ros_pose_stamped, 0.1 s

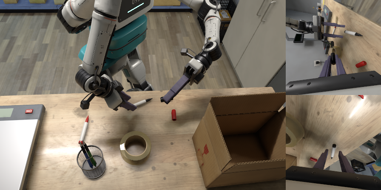R 353 -258 43, 19 51 -84, -93 36 0, 44. L 481 -194 123, -9 -93 -36, -12 37 -92, 17. Camera 694 -613 748, -37 48 -80, 76 65 4
right_pose: {position: {x: 0.3534, y: -0.2582, z: 0.0426}, orientation: {x: -0.542, y: 0.790, z: 0.164, w: 0.234}}
right_gripper: {position: 0.0445}
left_pose: {position: {x: 0.4815, y: -0.1944, z: 0.1231}, orientation: {x: 0.025, y: -0.825, z: 0.560, w: 0.072}}
left_gripper: {position: 0.0169}

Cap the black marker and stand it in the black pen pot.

right_pose: {position: {x: 0.3554, y: -0.2535, z: 0.0246}, orientation: {x: -0.542, y: 0.790, z: 0.164, w: 0.236}}
left_pose: {position: {x: 0.4812, y: -0.1948, z: 0.1226}, orientation: {x: 0.028, y: -0.825, z: 0.560, w: 0.072}}
left_gripper: {position: 0.0000}
